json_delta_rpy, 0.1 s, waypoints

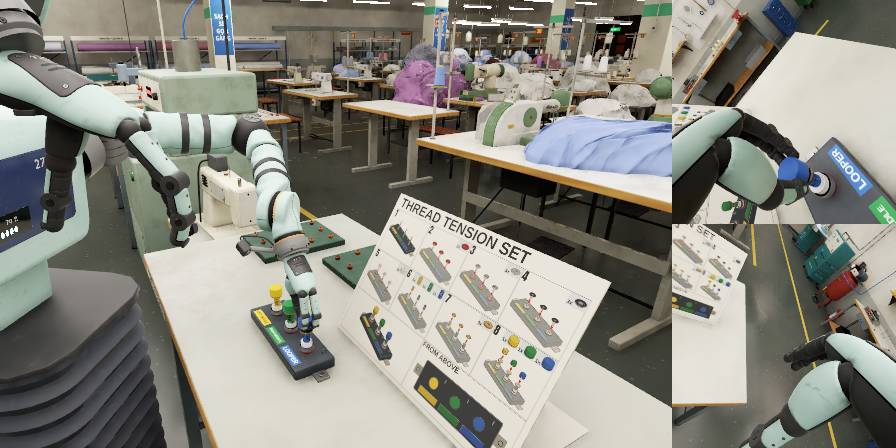R 467 -310 1224, 0 0 -100, 100 0 0, 81, tips 13 -10 103, 18 89 104, 3 90 105. L 502 86 886, 6 -3 -100, -63 78 -6, 19, tips 12 -22 104, 20 -53 106, 6 -55 106. Base. Camera 664 -575 1336, -14 92 -37, 99 15 -1

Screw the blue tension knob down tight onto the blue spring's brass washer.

{"right": {"position": {"x": 0.1, "y": 0.4, "z": 0.1}, "rotation": {"roll": -0.1, "pitch": 0.1, "yaw": 0.0}}, "left": {"position": {"x": -0.6, "y": 1.9, "z": -0.6}, "rotation": {"roll": 0.2, "pitch": 0.3, "yaw": -29.9}, "grip": 0.06, "thumb": {"thumb_x": 0.8, "thumb_y": -10.3, "thumb_z": -2.7}, "index": {"index_x": -0.5, "index_y": 6.0, "index_z": -1.9}, "middle": {"middle_x": 0.1, "middle_y": 6.0, "middle_z": -1.8}}, "base": {"forward": 0.0, "left": 0.3, "turn_left": 0.0}}
